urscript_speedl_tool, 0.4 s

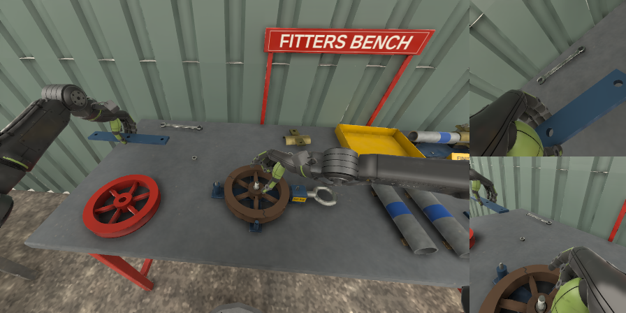R 74 399 352, -56 83 -3, -30 -17 94, 53, tips 15 0 125, 15 94 125, 6 43 74, -10 40 66, -21 39 60. L -397 377 527, 1 100 1, -14 1 -99, 38, tips 15 -22 124, 20 -75 126, 3 -75 126, -12 -74 121, -28 -71 109. Base. Head -7 42. Camera 495, 0 67 74, 100 0 0

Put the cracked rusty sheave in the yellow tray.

speedl(in_tool([0.001, 0.000, 0.001, 0.00, 0.00, 0.00]), a=5) # right
rq_move(114) # right
set_thumb([0.000, 0.000, 0.000]) # right
set_index([0.000, 0.000, 0.000]) # right
set_middle([0.000, 0.000, 0.000]) # right
set_ring([0.000, 0.000, 0.000]) # right
set_little([0.000, 0.000, 0.000]) # right
speedl(in_tool([-0.049, -0.009, 0.140, 0.00, 0.00, 0.00]), a=5) # left
rq_move(193) # left
set_thumb([-0.003, 0.000, -0.001]) # left
set_index([0.000, 0.000, 0.000]) # left
set_middle([0.000, 0.001, -0.003]) # left
set_ring([0.000, 0.000, 0.000]) # left
set_little([0.000, 0.000, 0.000]) # left
set_base([0.000, 0.000, 0.000])
set_head([0.00, 0.00])
